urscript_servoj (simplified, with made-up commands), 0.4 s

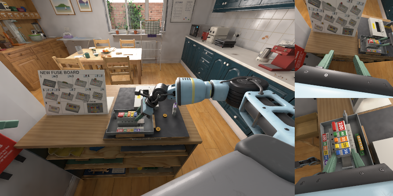R joints 106 42 -100 99 -84 43 -20, 530 -97 83, 18 56 -81, 95 -31 0, 44. L joints 116 81 -74 130 -93 69 27, 453 307 299, 60 -28 -75, -42 -91 0, 62. Torso joints 463. Base. Head -20 40. Camera 157 -28 531, 72 -26 -64, -33 -94 0
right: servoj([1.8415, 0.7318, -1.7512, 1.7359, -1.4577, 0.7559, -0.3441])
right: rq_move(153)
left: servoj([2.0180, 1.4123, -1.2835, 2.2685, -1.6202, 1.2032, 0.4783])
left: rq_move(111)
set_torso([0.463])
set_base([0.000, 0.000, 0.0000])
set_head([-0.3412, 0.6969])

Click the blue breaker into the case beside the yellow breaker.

right: servoj([1.8415, 0.7321, -1.7503, 1.7371, -1.4588, 0.7572, -0.3425])
right: rq_move(175)
set_base([0.000, 0.000, -0.0001])
set_head([-0.3384, 0.6970])
